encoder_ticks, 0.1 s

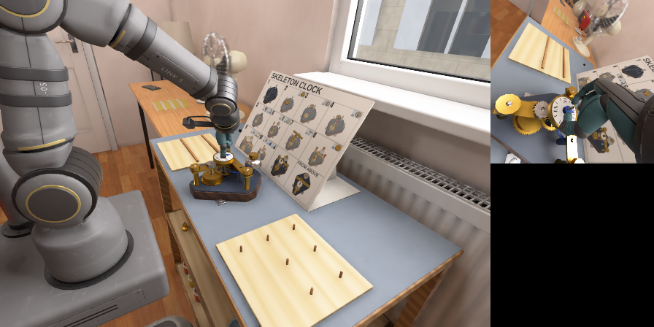R joints 9 0 16 128 50 38 -87, 401 135 101, 0 0 -100, 53 85 0, 10, tips 14 23 90, 15 56 91, 5 36 62. Torso joints 450. Base. Camera 154 -435 428, 41 76 -50, 88 -47 1
2147,2043,2229,3507,2612,2481,1057,10,14,23,90,15,56,91,5,36,62,450,0,0,2048

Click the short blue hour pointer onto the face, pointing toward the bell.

2146,2052,2230,3513,2624,2468,1041,10,14,23,90,14,55,91,5,36,62,450,0,0,2048
